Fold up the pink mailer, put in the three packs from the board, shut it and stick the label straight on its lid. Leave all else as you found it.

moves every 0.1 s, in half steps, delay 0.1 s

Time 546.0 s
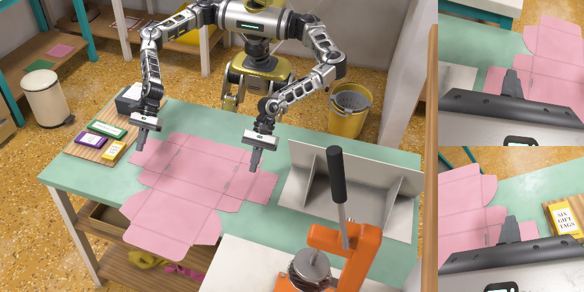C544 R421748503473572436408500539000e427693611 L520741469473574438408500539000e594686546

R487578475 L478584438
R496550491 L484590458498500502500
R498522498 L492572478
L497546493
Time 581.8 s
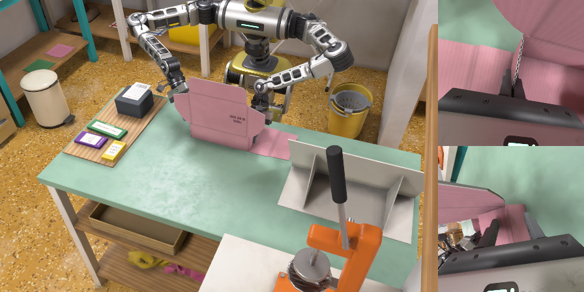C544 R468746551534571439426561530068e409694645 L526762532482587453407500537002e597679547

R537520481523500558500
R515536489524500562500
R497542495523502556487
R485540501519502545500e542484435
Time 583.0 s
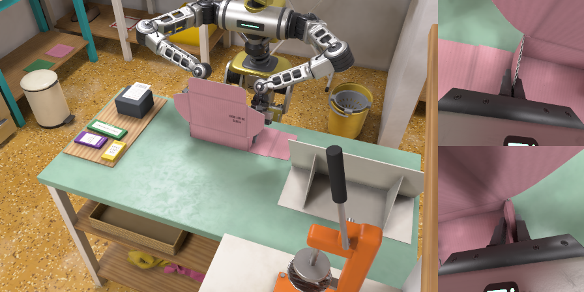C544 R469756551484589458407501537017e423689616 L525762532481587454407500538002e597679547

R492504498504500501492
R494504499502500500493
R496502497500500500495
R496502497502500502495
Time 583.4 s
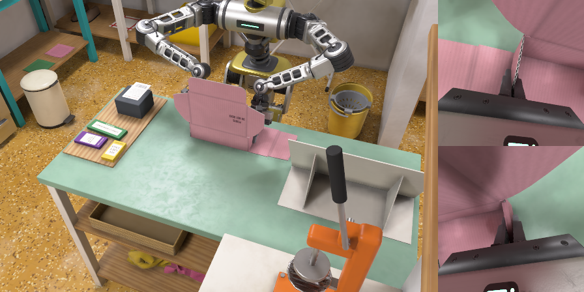C544 R469756551484590459407501537009e422689616 L525762532481586453407500538002e597679547

R498502498502500500495
R498502498500500500500
hold
hold
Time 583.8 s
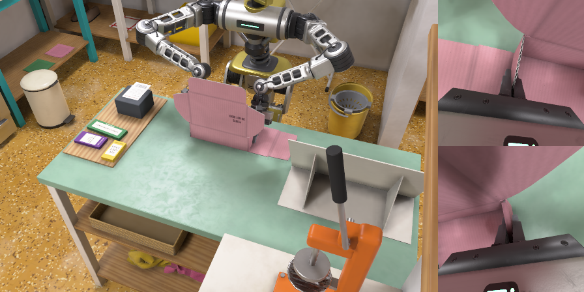C544 R469756551483590459407500537008e422689616 L525762532481586453407500538002e597679547

R498518498500500500508
R498534498
R498548498
R498552498
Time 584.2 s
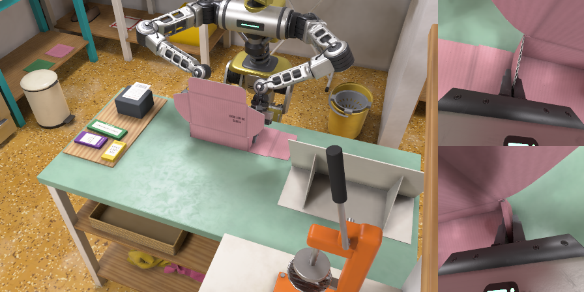C544 R468758551483589458407500538009e423690616 L525762532481586453407500538002e597679547

R498552498
R500548500e505518495
R500546500e505514495
R500544500
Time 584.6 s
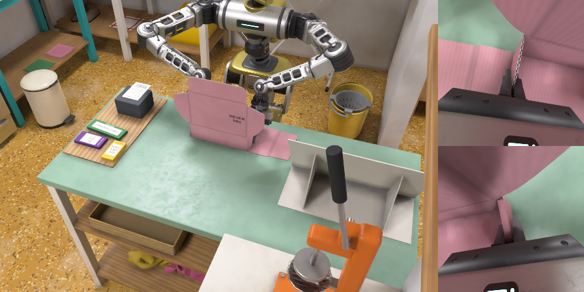C544 R468762551483589458407500538009e423692615 L525762532481586453408500538002e597679547

hold
hold
hold
hold
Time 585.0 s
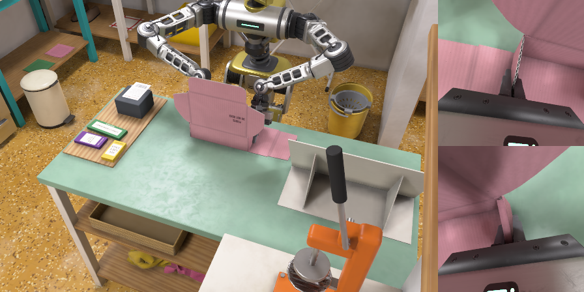C544 R468762551483590459407500538009e423691615 L525762532481586453408500538002e597679547

hold
hold
hold
hold
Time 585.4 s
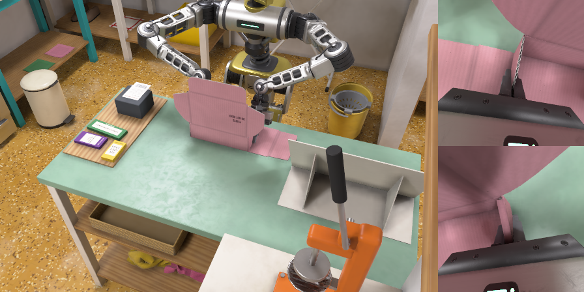C544 R468762551483590459407500538009e423691615 L525762532481586453408500538002e597679547

hold
hold
hold
R498520498 L502516498
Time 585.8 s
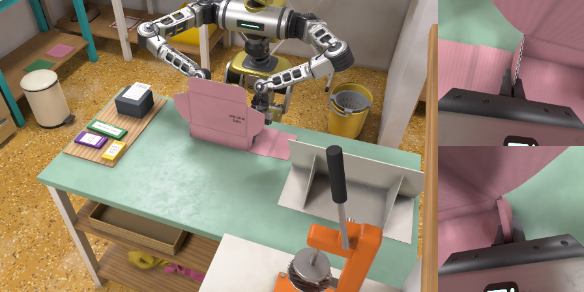C544 R468762551483590460407500538009e423691615 L525762532481586453408500538002e597679547

R500506498 L502506498504500499524
R500502498 L502504500
R498502498498498500500 L502504500502498498500
R498502498
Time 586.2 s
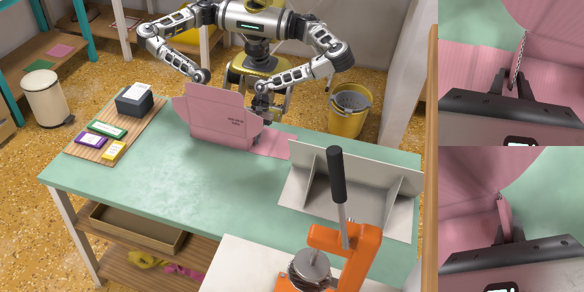C544 R468762551484590460407500537009e423691616 L526762532481587455408500538026e598679547

L500494500
L504460509509500496500
L508422520516500493500
L508404528520498492500e523436519
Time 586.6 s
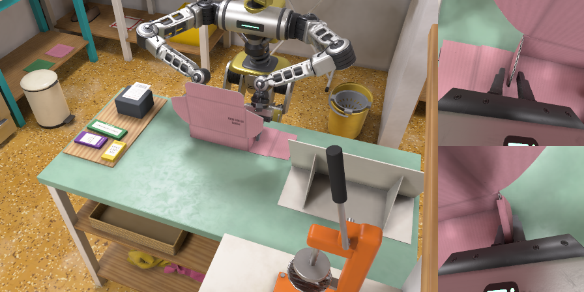C544 R468762551484590460407500537009e423691616 L526756533483589458407500538026e599676547

R496502501 L514410521518498493500e524442521
R473502511 L536446493
R454504517 L562484460500500498495
R467512511 L575504444498500502500
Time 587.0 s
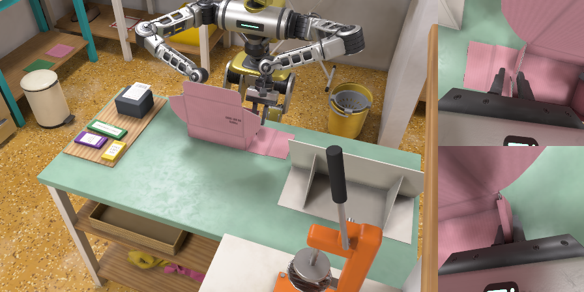C544 R465762552484590460407500537009e421691617 L532741535487593467407500537026e606666552

R494518501 L575508442496500501487
R502518498 L573510442494500501500
L571516443496500501492
L564534450496500501500
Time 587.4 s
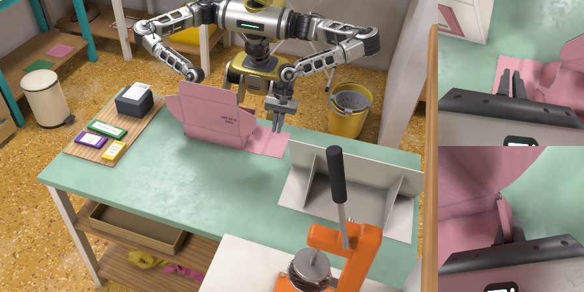C544 R462762553484590460407500537009e419691620 L550743521485592463407500537000e625673559

L553556460496498501500e534546515
L534576472493498503500e519554506
L517582485e508546500
L508564493496500501500e499528496
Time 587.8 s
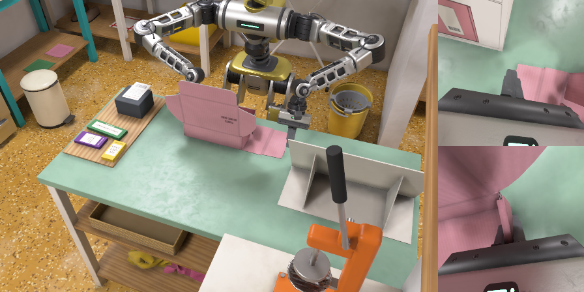C544 R462762553484590460407500537009e419691620 L559758515484590460407500537000e630682561

L502540498
L500518500
hold
hold
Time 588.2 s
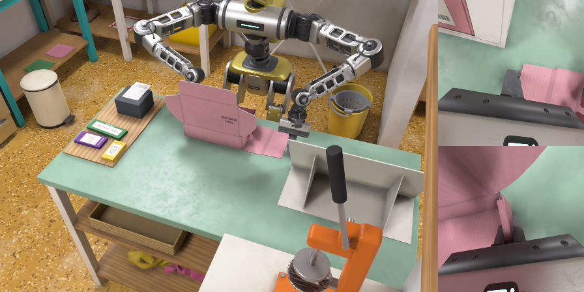C544 R462762553484590460407500537009e419691620 L559763515484590459407500537000e629684561

L493506505
L485510511500498500500
L483510511
L484506509502500502500
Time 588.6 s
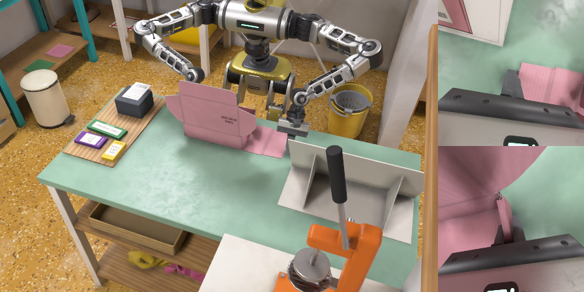C544 R462762553484590460407500537009e419691620 L558763516485590458407501535000e629685560

L484490509508502518500
L487468505514500532500
L482456507517502538500
L478458508516502540500
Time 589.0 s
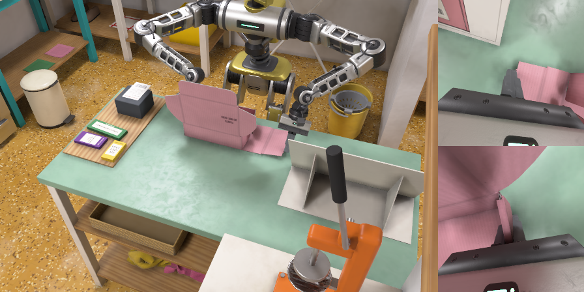C544 R462762553484590460407500537009e419691621 L557759517473589463407486535000e632685563

L471464510516502540500
L465468513516500540500
L453474519516500542500
L444484521516500540500
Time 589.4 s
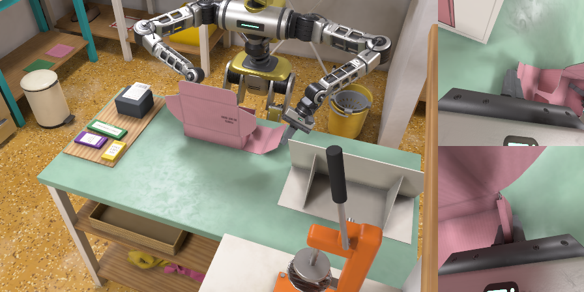C544 R462762553484590460407500537009e419691621 L550751520445579474418453531000e639686570

L454510515513500533500
L469540510509500524500e489514485
L476552509505502515500
L476550509
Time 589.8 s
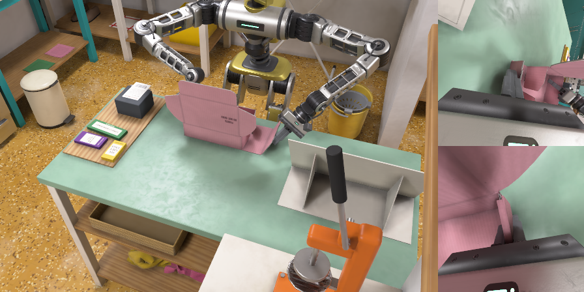C544 R462762553484590460407500537009e419691621 L543756522431569479428436527000e637689568

L485534505
L489512504
L484486507
L476464509500500500510
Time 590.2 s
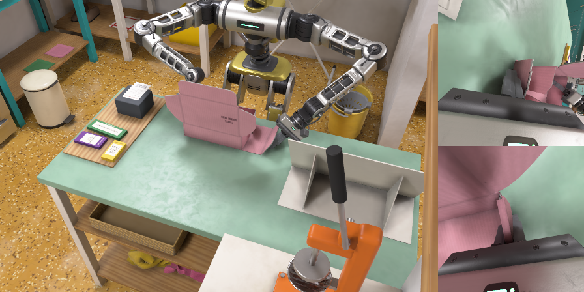C544 R462762553484590460407500537009e419691621 L541760522431569479428436527000e636690566

L469456512500500500509
L467458513500502500513
L464466515
L460474516502502500515e481484484
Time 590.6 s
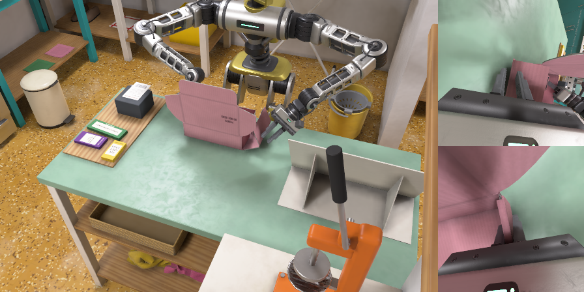C544 R462762553484590460407500537009e419691620 L536750525430569479429436528021e635688565

L458484516e474482478
L456490517500500498506
L451498518
L447502520498500498512
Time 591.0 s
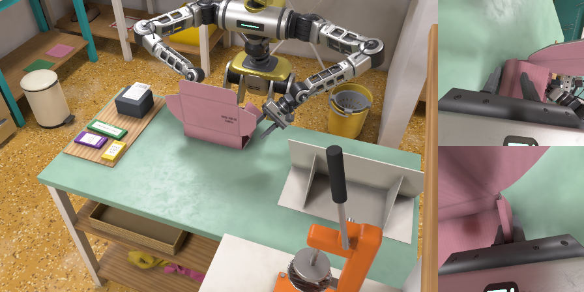C544 R462762553484590460407500537009e419691620 L525746529430568479429435527042e628684560

L444500521496500489500
L444496521492500478523
L447504520486502458500
L461518512479500443500e381456455
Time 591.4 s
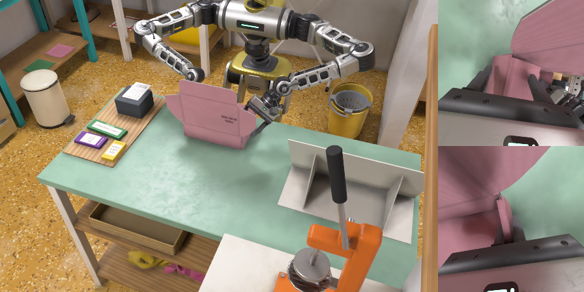C544 R462762553484590460407500537009e419691620 L514746533442578476419450531077e614682552

L483532503476500440500e378458466
L501542496477500444487e392472479
L512538492483500456500e419486489
L516530491488500469480e444494496
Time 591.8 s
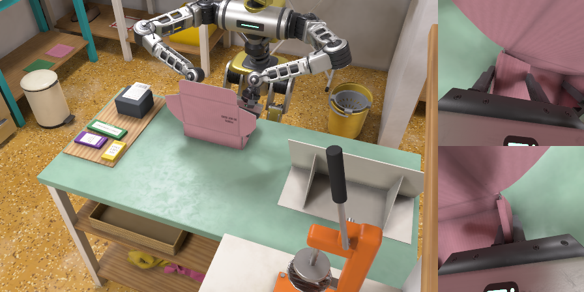C544 R462762553484590460407500537009e419691620 L512753534473589463408487536064e595676547

L520520490492500480500
L518516492496500489490
L520508490499500496481
L520504490500500500463
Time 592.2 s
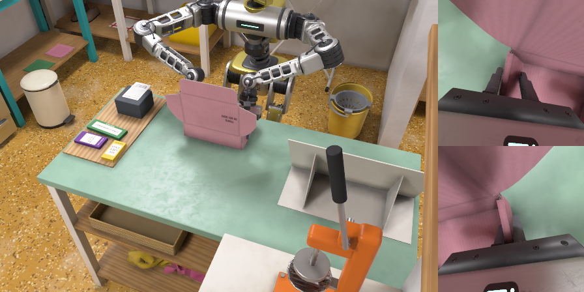C544 R462762553484590460407500537009e419691620 L517756532484590459407500536028e589675546

L514502493
hold
hold
hold
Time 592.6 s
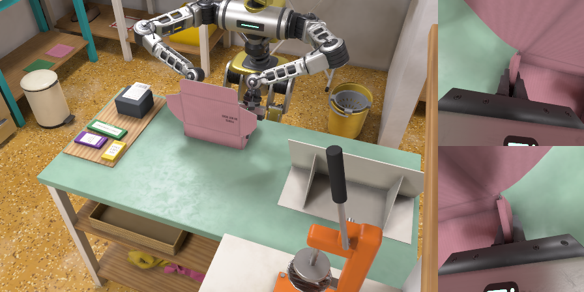C544 R462762553484590460407500537009e419691620 L518756532483590459407499536009e593675547

hold
hold
L498524498500500498508
L498538498
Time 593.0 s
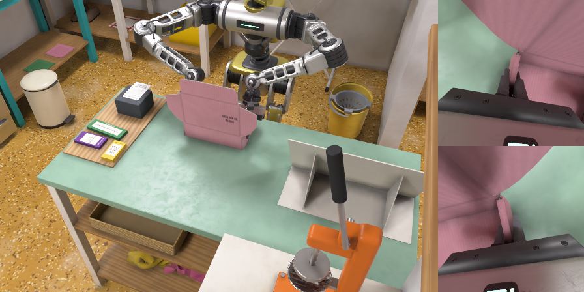C544 R462762553484590460407500537009e419691620 L518756532484589458407501536009e591675546

L500550498502500500500
L500558498
L500550500
L500544500
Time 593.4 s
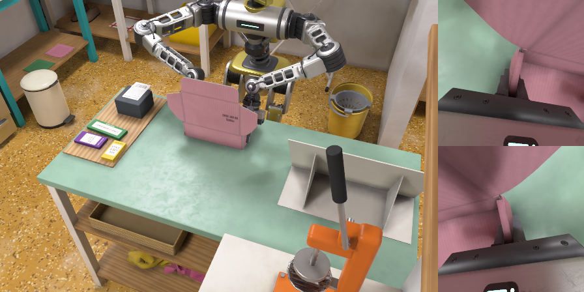C544 R462762553484590460407500537009e419691620 L518762532484589458407501536010e590679546

L500538500502498500508
L500538498
hold
hold
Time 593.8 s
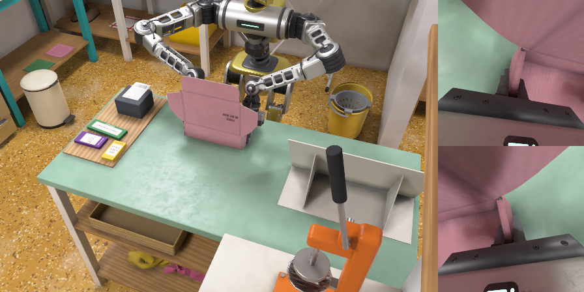C544 R462762553484590460407500537009e419691620 L518762532485590460407500536010e590680546

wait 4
R500512500498500502490 L498520498498500502490e494504499
R505504497 L503506495
R524504483498502502500 L521502476
R546504465498504500500e537502451 L542502456498502500500
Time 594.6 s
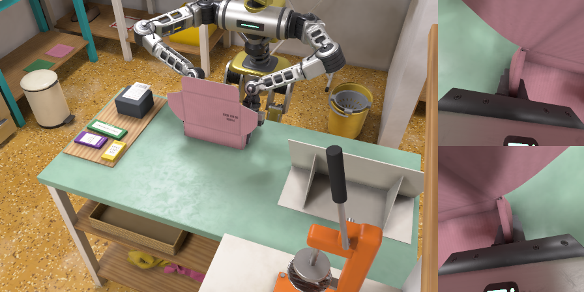C544 R462762553484590460407500537009e419691620 L519763532484590460407500536009e590679546

R558504455 L553502444498504502500
R558504455498504500500 L554502448498502500500
R558504459 L552502448e555510511
R558504459498504500500 L552500448498502500500e554514513
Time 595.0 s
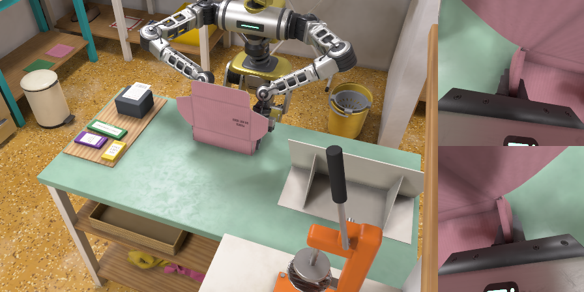C544 R474762544482590460408500540009e431692607 L530762521483590460408500539009e605679548

R558504457498504500500 L552502448498502500500e546510514
R553504460500504500519 L547502451498502500519e540502514
R534504474 L529502469
L511502488
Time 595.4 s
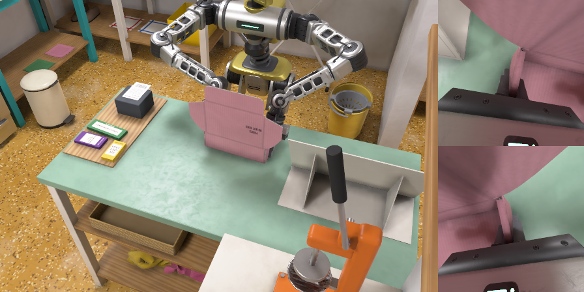C544 R485762536481590460410500543017e440694600 L540762512482590461409500542014e612680551

R502504498
R502498500 L500496500
R506460509 L504460511
R508416520498498502500 L508416522500500502500
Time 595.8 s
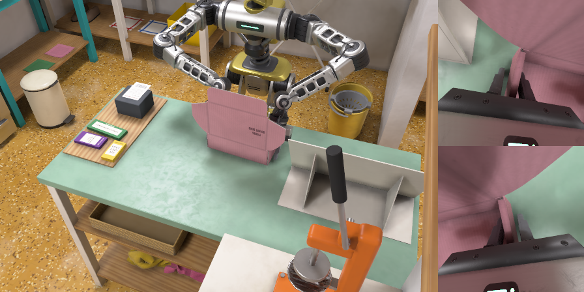C544 R487762536482590461410500543028e441694599 L541762511483590460409501541028e613680551

R509392526e485436511 L510392529e539452527
R504398531e483438515 L517398528
R467426542e458456536 L545432528
R425456556502498500500e429472565 L577468531500500500497
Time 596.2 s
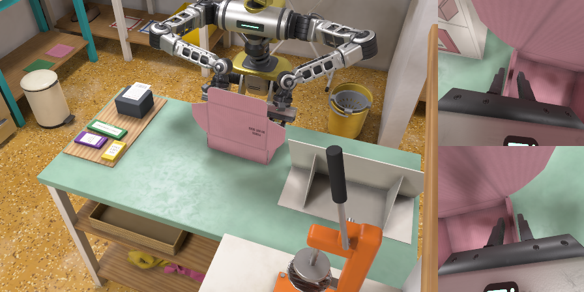C544 R488740542482590459409500541028e435681604 L545740516482590460409500541028e624671559

R405470562506496501500 L593486532
R403472565508494500508 L590488531
R404472566512490501500 L555494520
R404474568514488501507 L519500508
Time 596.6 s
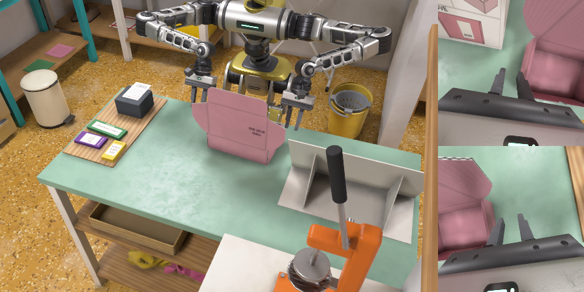C544 R468733555483591462408499538036e418678623 L563736523481589459409500541025e641678572

R407478572514488501500e452492602
R414482580514486501508e459496608
R427484593514486503500e469500608
R437490603516488503508
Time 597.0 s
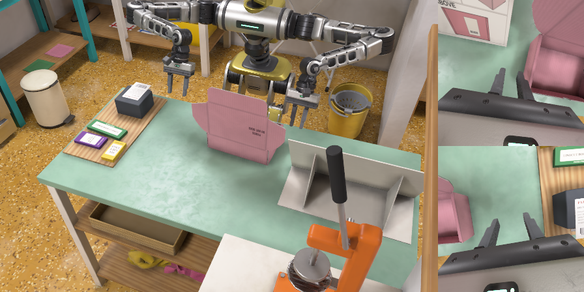C544 R449728571486594470404495528051e409677646 L564736523482590460409500542025e641678572

R448498610516488501500
R458502614514488501507
R461502617514488501500
R463502617516486501508
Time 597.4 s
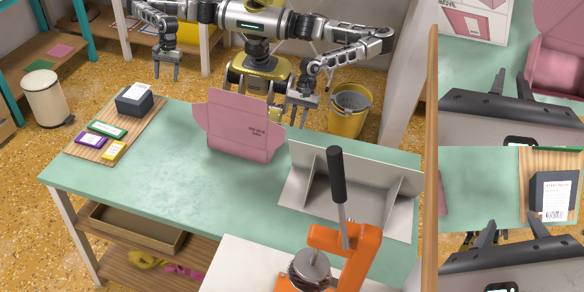C544 R438727595487597478402491519066e407683671 L564736523482590460409500541025e641678572

R464502615516486501500
R462502615514488501507
R461502617514488501500
R461502618516488501500e560548605
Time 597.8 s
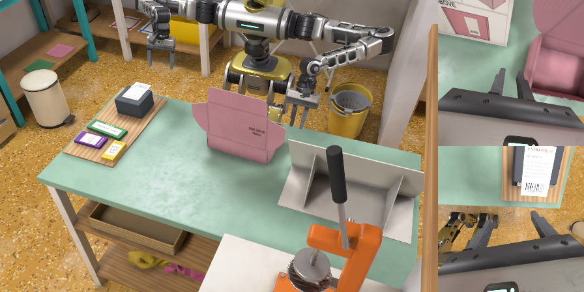C544 R431727617488598485401489509081e412688691 L564736523482590460409500541025e641678572

R461502617516486501500e569538598
R464504615516486501500e581510599
R461502618516488501500e596482600
R461500618514488503500e608458590
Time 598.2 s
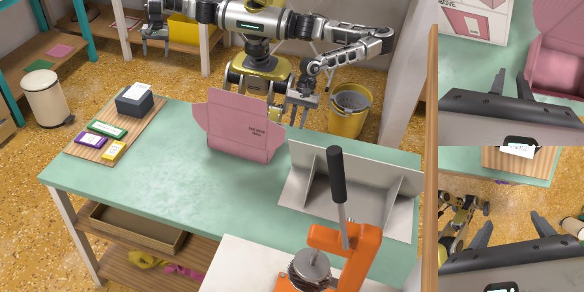C544 R423727642489599494401488498081e427695713 L564736523482590460409500541025e641678572

R459500616510492502500e612464579
R460498614
R462498613
R466500605
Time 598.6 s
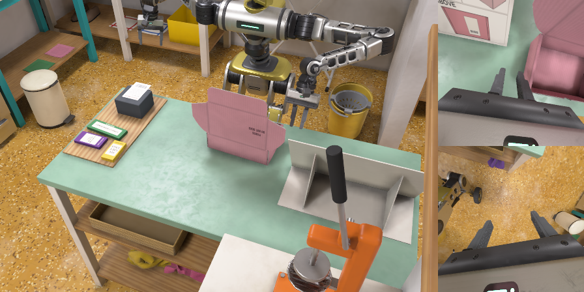C544 R414727666488599500401488491081e450690730 L564736523482590460409500541025e641679572

R478502567
hold
hold
hold
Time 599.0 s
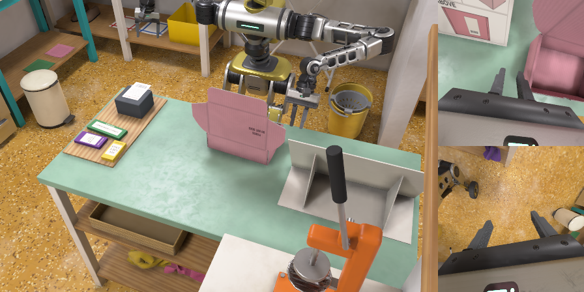C544 R409727681488599500401488492081e462691734 L564736523482590460409500541025e641678572

R500500500
hold
R500498502 L502498500
hold
hold
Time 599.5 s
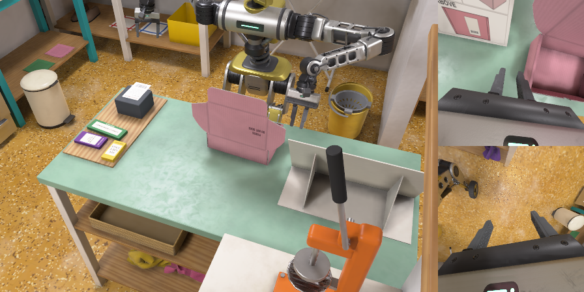C544 R409727681488599500401488492081e462691734 L564736523482590460409500541025e641679572

hold
hold
B500500507
B500500519
B500500533
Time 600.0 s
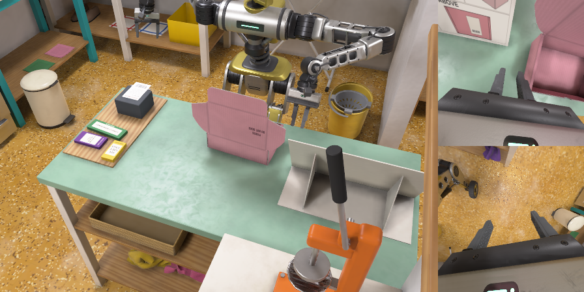C544 R409727679488599500401488490081e461691734 L566736524482590459408500540025e641679573

L502500500 B500500545
R500500498 B500500556
L502500500 B500500564
B500500571
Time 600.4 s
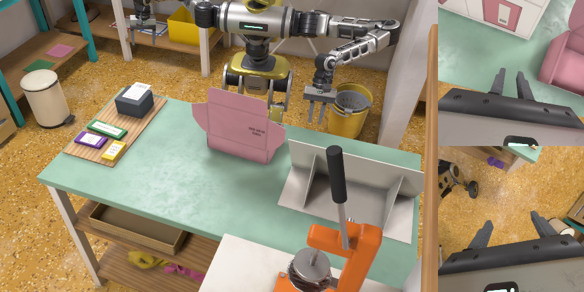C544 R406727657488599498404488474081e448691719 L588736531489590457403500524025e654679593

B500500574
L502500500 B500500575
B500500573
L500500500 B500500569
